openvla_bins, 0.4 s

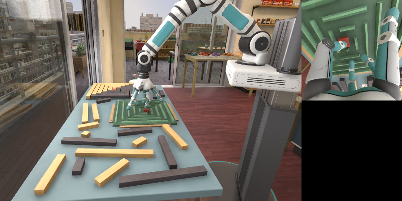R -42 18 1012, -3 93 36, -51 -32 80, 52, tips 0 -34 147, 104 -34 137, 20 28 147, -20 28 146, -108 -35 133. Base. Camera 424, 3 -93 -36

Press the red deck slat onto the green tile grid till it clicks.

129 147 136 128 128 128 85 128 128 128 128 128 128 128 128 128 128 128 128 127 128 127 128 128 128
